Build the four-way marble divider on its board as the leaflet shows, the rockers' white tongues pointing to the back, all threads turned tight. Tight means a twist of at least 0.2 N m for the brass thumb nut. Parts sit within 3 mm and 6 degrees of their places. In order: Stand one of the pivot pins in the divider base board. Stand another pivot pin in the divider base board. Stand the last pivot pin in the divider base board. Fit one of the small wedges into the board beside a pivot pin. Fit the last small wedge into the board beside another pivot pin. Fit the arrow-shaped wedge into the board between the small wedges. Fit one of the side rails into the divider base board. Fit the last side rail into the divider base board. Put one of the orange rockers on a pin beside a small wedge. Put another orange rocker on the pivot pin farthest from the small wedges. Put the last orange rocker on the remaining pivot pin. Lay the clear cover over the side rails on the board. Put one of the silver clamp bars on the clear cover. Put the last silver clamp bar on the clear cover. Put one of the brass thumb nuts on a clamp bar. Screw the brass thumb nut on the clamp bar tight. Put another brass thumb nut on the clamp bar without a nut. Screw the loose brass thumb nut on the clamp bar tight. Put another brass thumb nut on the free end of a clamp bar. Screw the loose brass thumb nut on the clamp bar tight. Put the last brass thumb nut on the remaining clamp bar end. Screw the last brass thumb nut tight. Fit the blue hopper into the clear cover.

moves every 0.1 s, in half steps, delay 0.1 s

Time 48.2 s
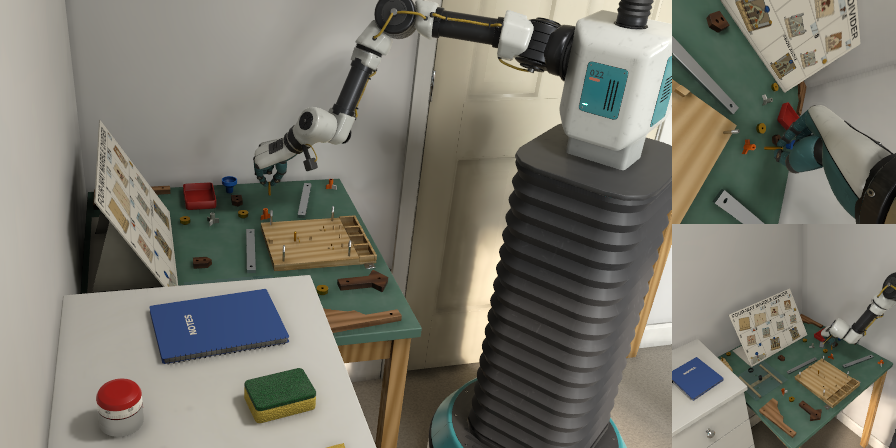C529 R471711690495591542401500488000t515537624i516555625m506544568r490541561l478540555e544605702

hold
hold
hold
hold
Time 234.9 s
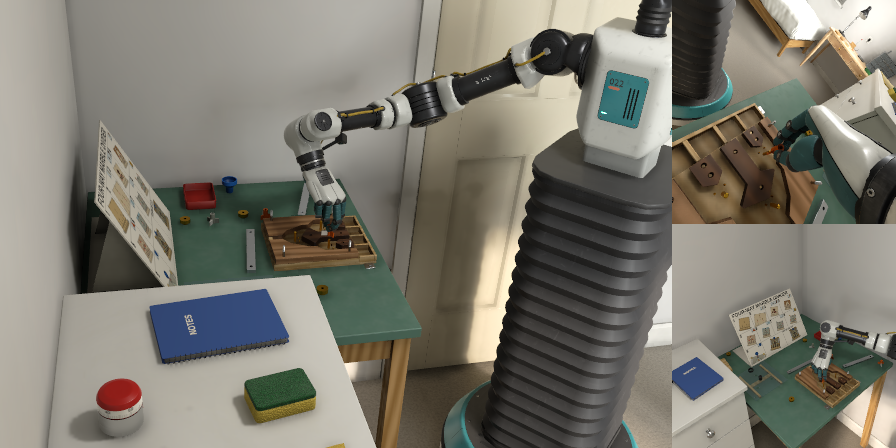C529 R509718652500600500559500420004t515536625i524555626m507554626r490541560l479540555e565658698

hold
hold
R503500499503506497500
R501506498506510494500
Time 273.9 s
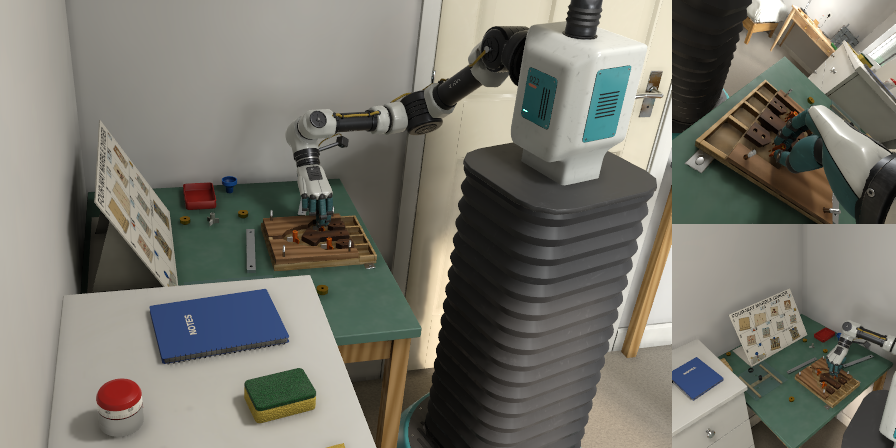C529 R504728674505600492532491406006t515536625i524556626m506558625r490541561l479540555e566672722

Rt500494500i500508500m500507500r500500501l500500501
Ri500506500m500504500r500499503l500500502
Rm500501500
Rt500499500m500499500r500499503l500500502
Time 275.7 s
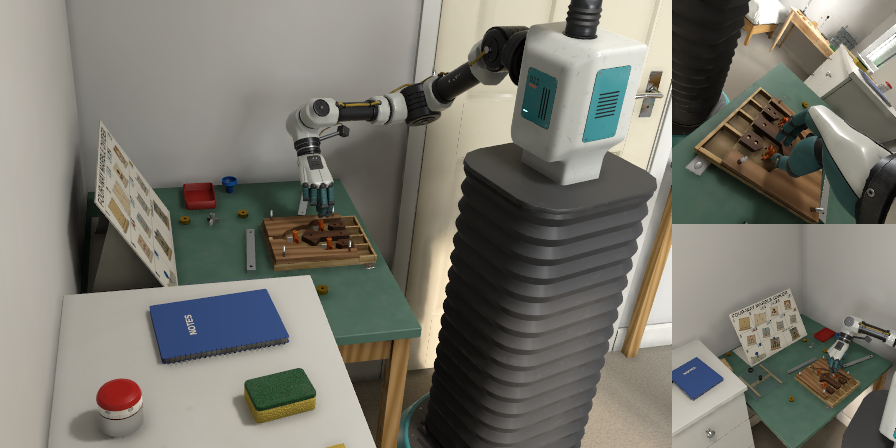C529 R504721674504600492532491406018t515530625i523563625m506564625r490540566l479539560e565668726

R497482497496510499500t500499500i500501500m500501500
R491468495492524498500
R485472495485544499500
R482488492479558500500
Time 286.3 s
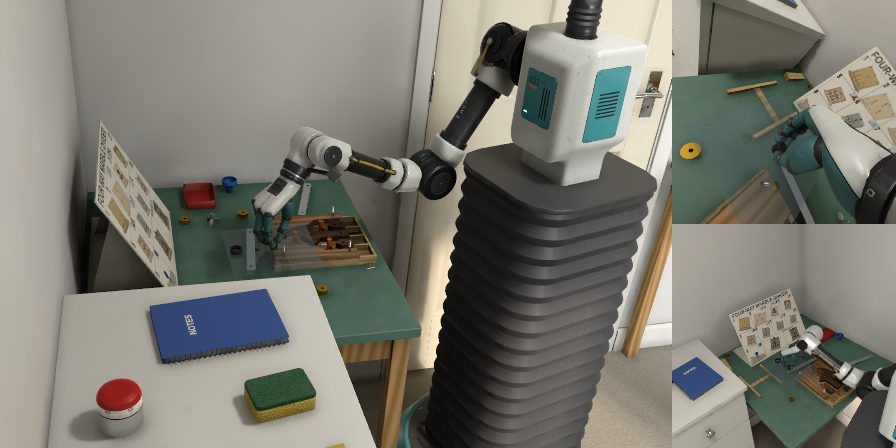C529 R480713626499600499427499432010t515535624i524559625m506560625r490543556l478542551e567688664

R566498620
R563498615
R559498603
R551498584
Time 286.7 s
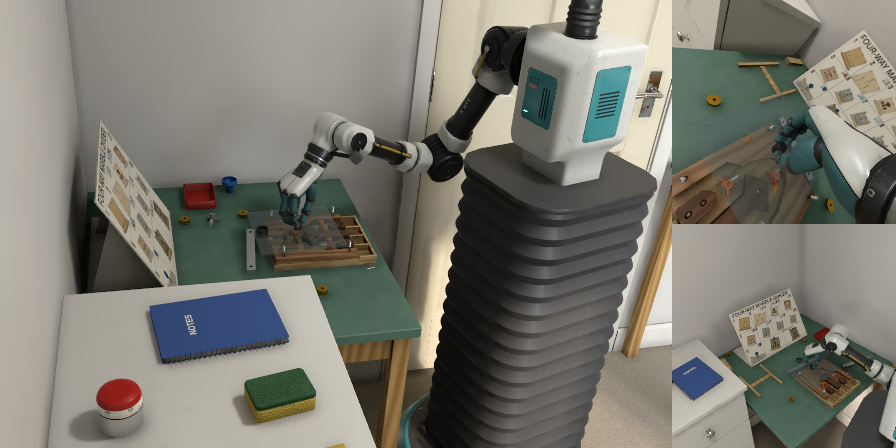C529 R492713650499600500427499432010t515535624i524559625m506560625r490543556l478542551e577690694

R537502560
R522504535
R510502516
hold
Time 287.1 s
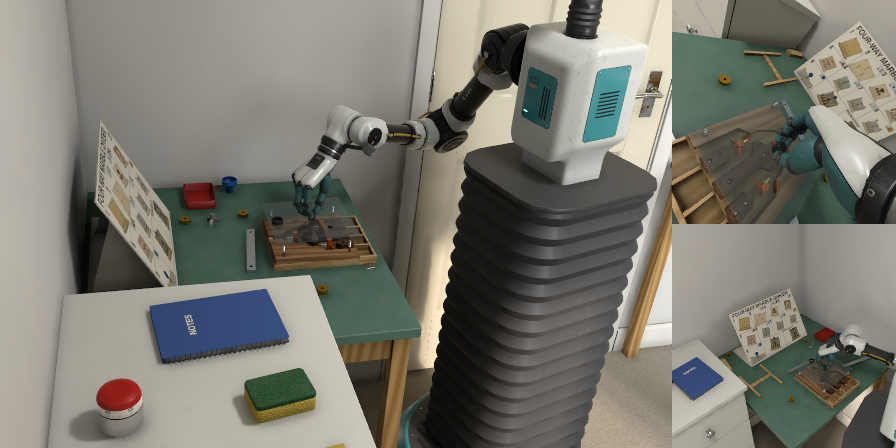C529 R499714661499600500427499432010t515535624i524559625m506560625r490543556l478542551e582681719

hold
Rt502511496
hold
hold
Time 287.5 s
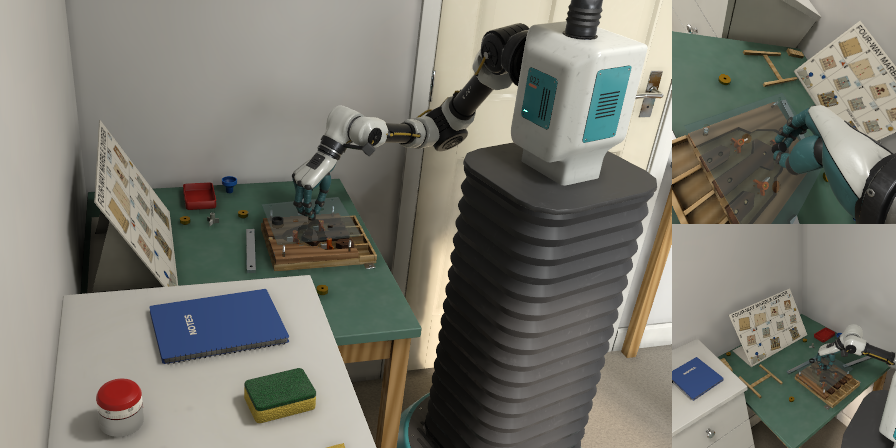C529 R499714661500600500427499432010t515535624i524559625m506560625r490543556l478542551e582681720

R501498498
hold
hold
hold
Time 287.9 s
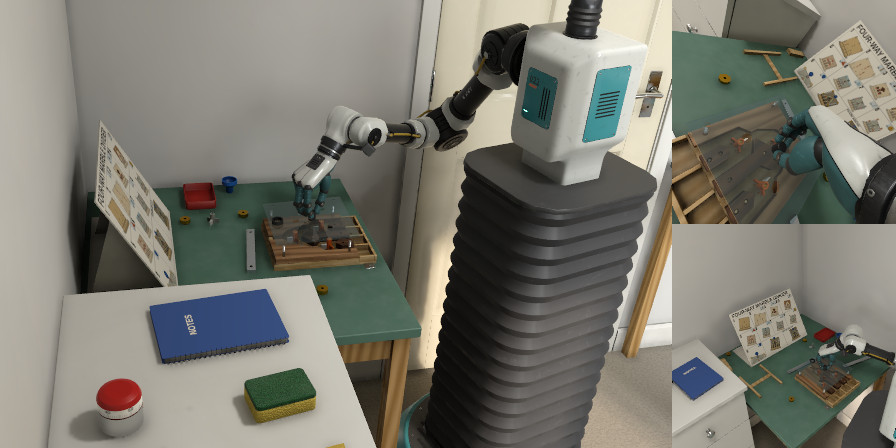C529 R498715661500600500427499432010t515535624i524560625m506560625r490543556l478542551e582681720

R501502498497500503500
R503508497494500504500
R504512499
R503506499
R501504498499502502500
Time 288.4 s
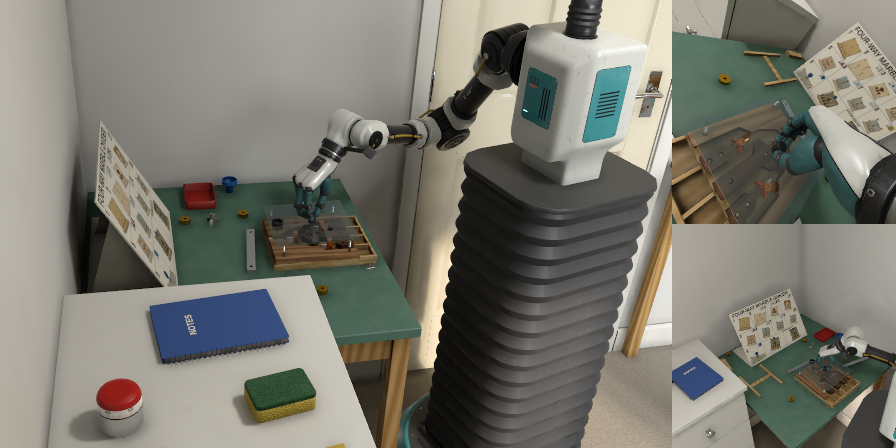C529 R499716661498600497427496432010t515535624i524560625m506560625r490543556l478542551e584681721

R501504498
R501506498
R501506498
hold
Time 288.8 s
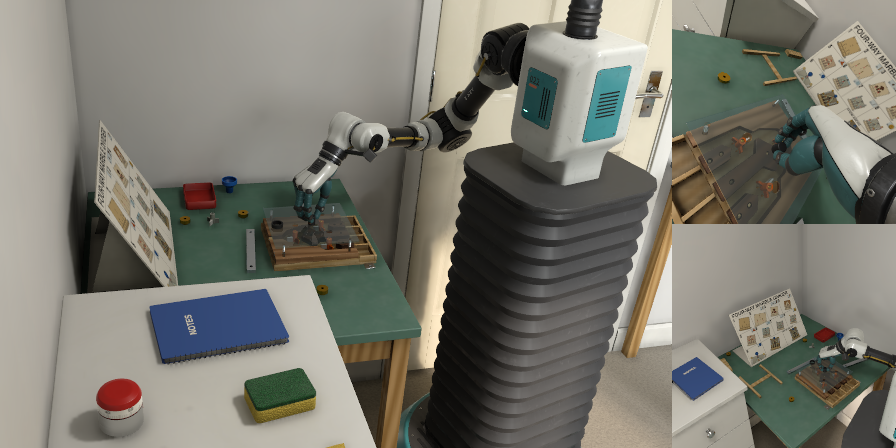C529 R499718661497600497426496432010t515535624i524560625m506560625r490543556l478542551e585681720

hold
hold
R503504499
R503510499501498503500
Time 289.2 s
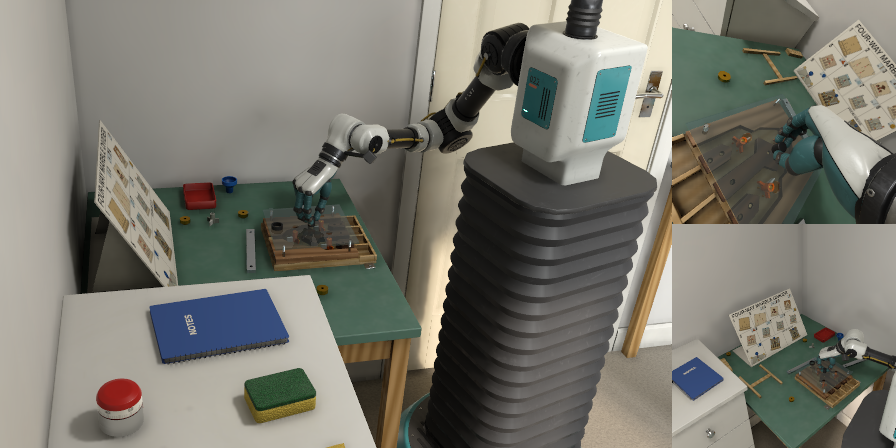C529 R499719661497600497426496433010t515535624i524560625m506560625r490543556l478542551e585682719

R503510499
R499504496
R501502496
R503500497
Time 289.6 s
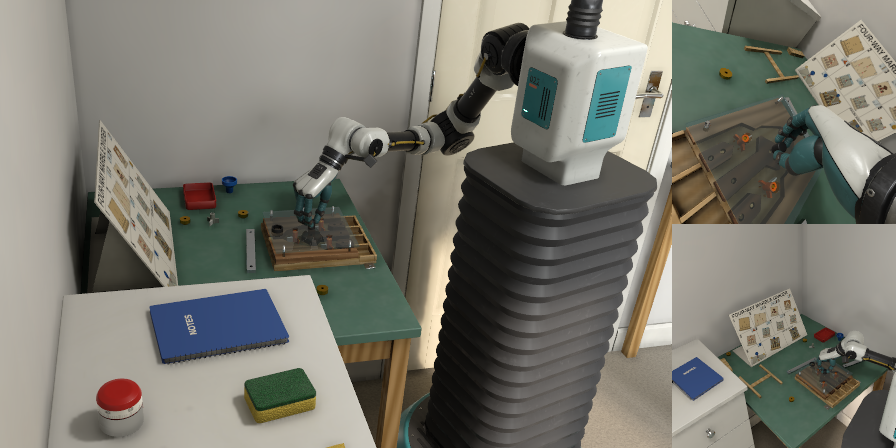C529 R499721661496600497427495432010t515535624i524560625m506560625r490543556l478542551e587683718

hold
R504498501
R502498501
R498500499
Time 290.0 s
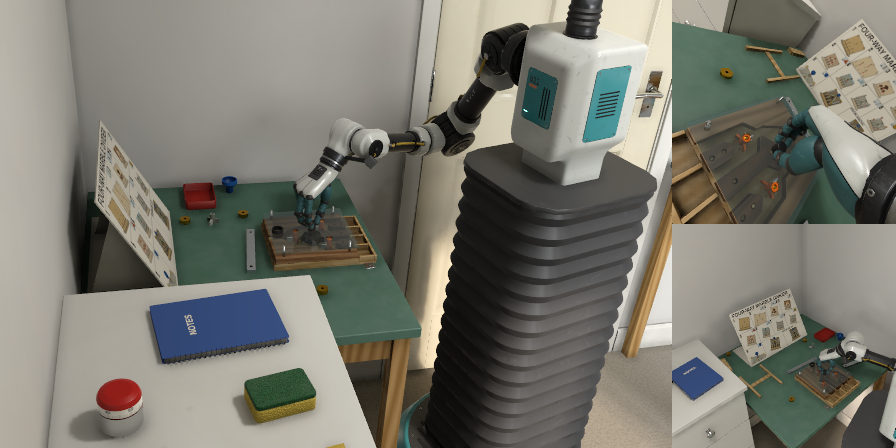C529 R499722661496600497427495432010t515535624i524560625m506560625r490543556l478542551e587683718

hold
R499498496
R501498496
hold
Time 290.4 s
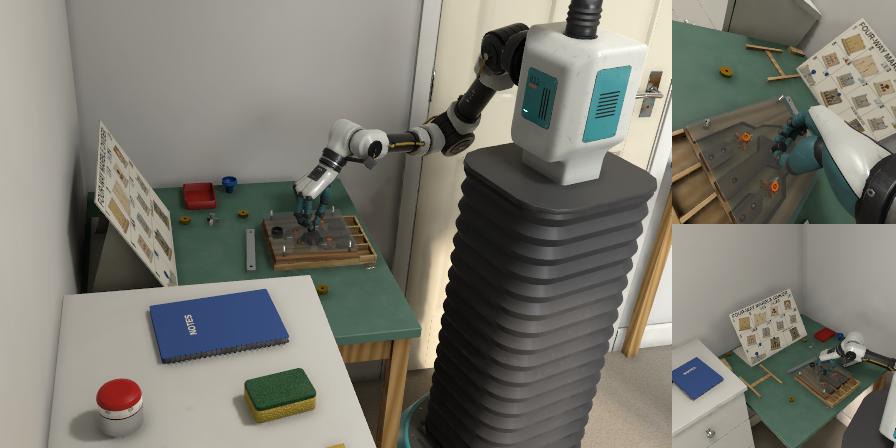C529 R499722661496600497427495432010t515535624i524560625m506560625r490543556l478542551e587683718

hold
hold
R502502501499500502500
R502506501497500503500
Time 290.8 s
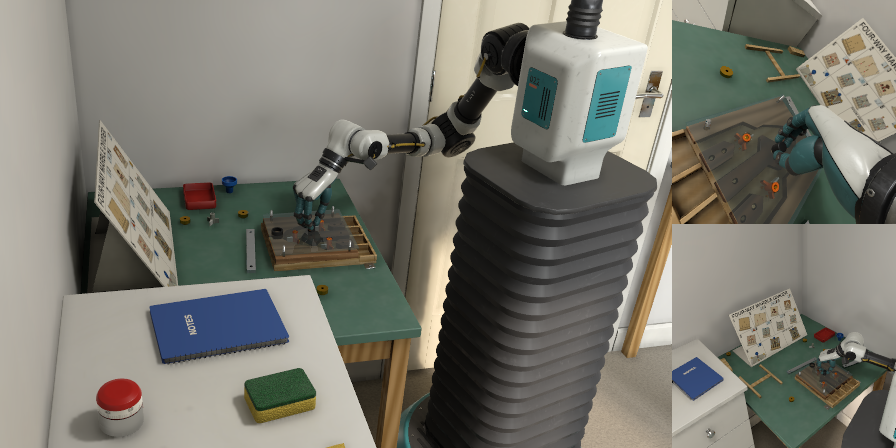C529 R499723661496600497427495432010t515535624i524560625m506560625r490543556l478542551e587683718

R502508501
R503504499
hold
hold
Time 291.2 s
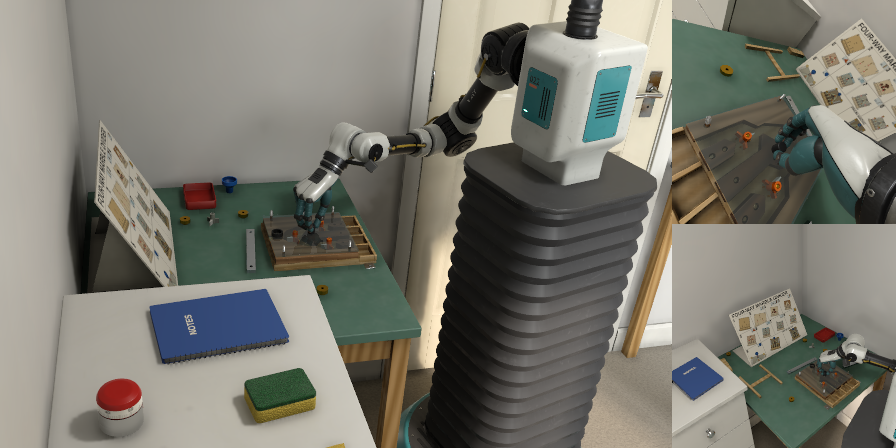C529 R499724661495600496427493432010t515535624i524560625m506560625r490543556l478542551e588683718

hold
Rt501505499i500497499m500497499
R501496498t500499500i500499500m500499500
Rt500498500i500502500m500502500
Rt500496500i500504500m500504500
R501496498i500505500m500505500
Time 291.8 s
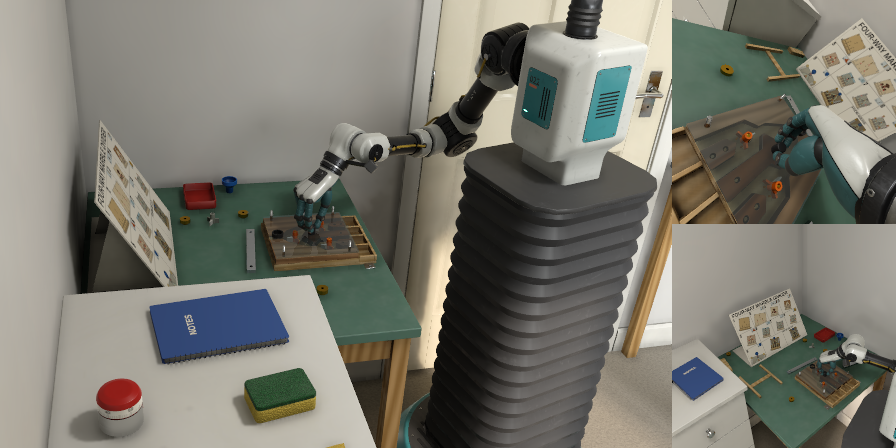C529 R499724661495600496427493432013t515533624i524561626m506561626r490543556l478542551e588683718

R501496498t500497500m500503500
Rt500498500r500498504l501498503
R501492498t500498500r500499504l500499503
R501478498r500498507l501498506e499480502
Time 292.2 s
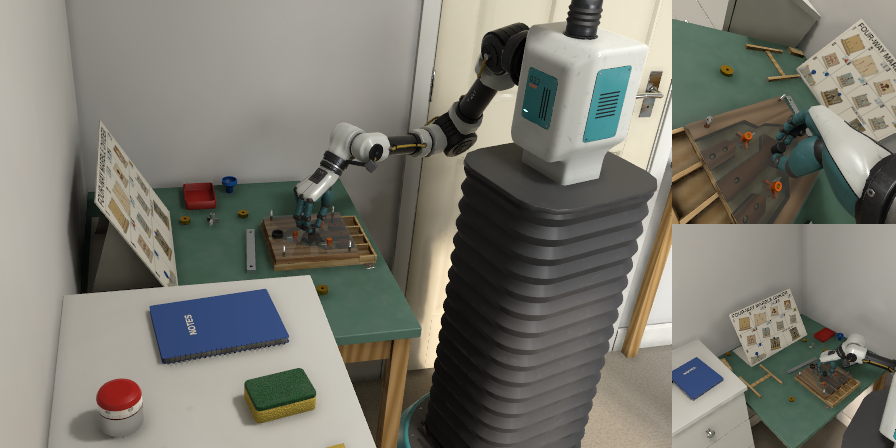C529 R499724661495600496427493432021t515529624i524565626m506565625r490542556l478541551e588683718

R501462498l500499503e500462500
R501446498r500500504e500448500
R501444498r500500502l500500502e499448502
R501446498r500500502e499450504
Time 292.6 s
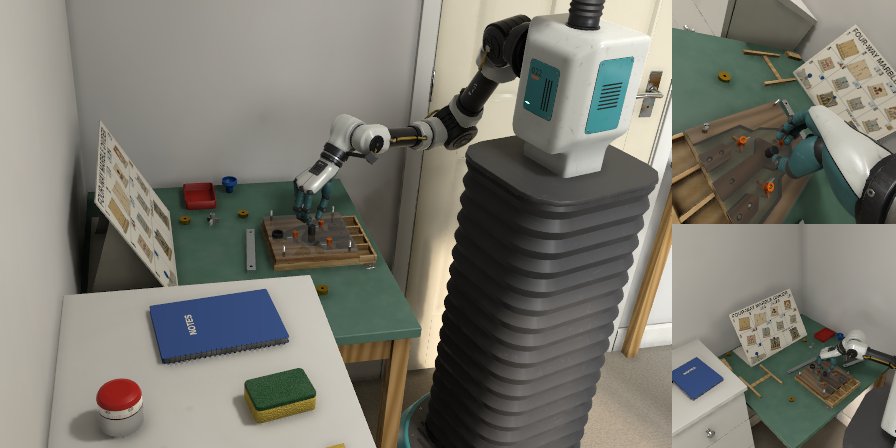C529 R499718661495600496427493432022t515528624i524566626m506565625r490541563l478540556e588677718

R501452498r500500502l501500502e499452502
R501468498e504460495
Rr500500501l501500501
hold
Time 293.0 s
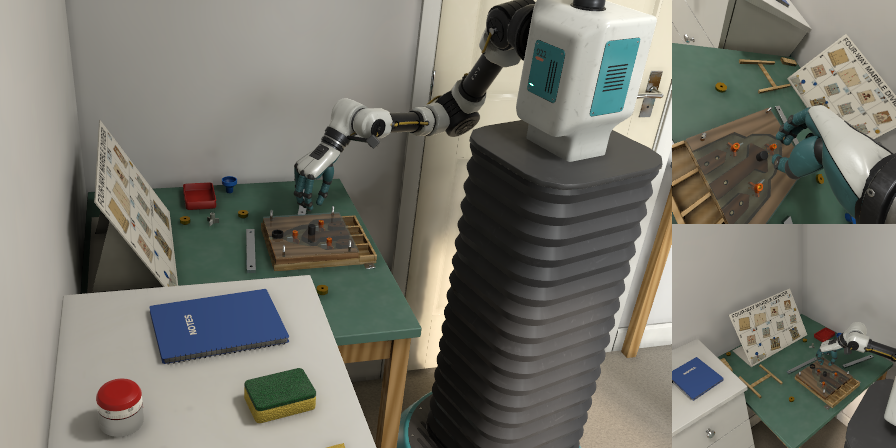C529 R499708661495600496427493432022t515528624i524566626m506565625r490541566l478539558e588668718

hold
Rl500500501
hold
Rt500498500i500502500m500502500
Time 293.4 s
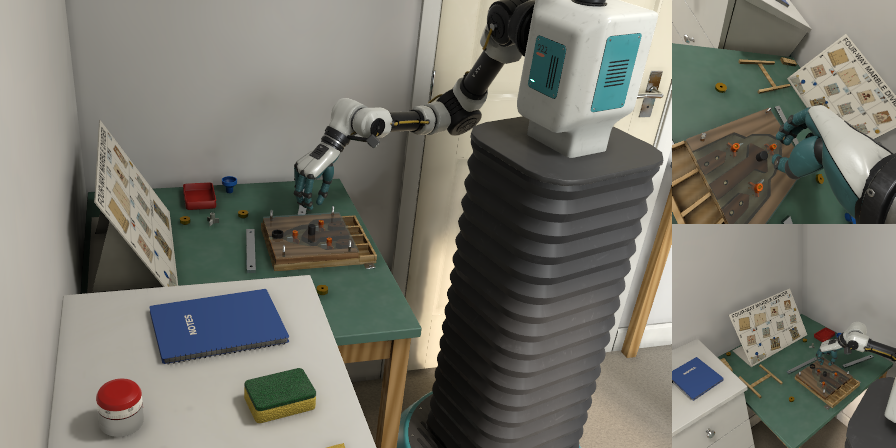C529 R499708661495600496427493432022t515528624i524566626m506565625r490541566l479539559e589668717

R482500492502510501500t500495500i500505500m500505500
R452508485503524499500t500495500m500505500
R418514473503542497500
R395520466502552494500
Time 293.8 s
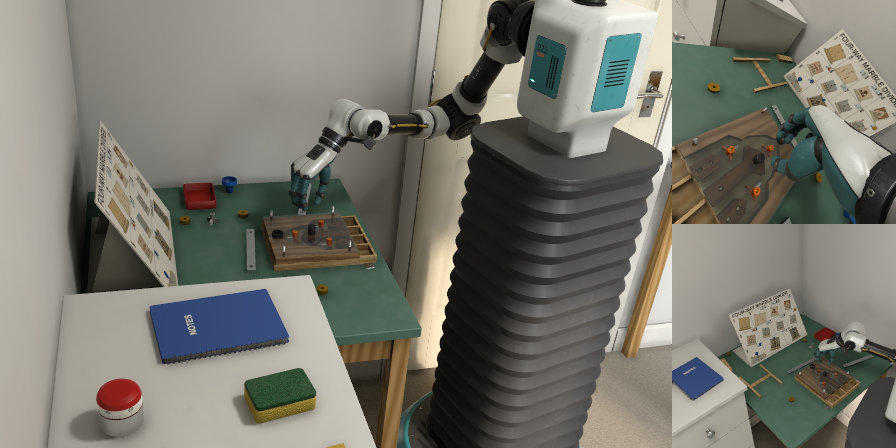C529 R495709660495600497422494437030t515524624i524570626m507570625r490541566l478539560e587671711

R386522463502558494500
R385522465504560495500
R400530470503554497500
R422540475503542499500
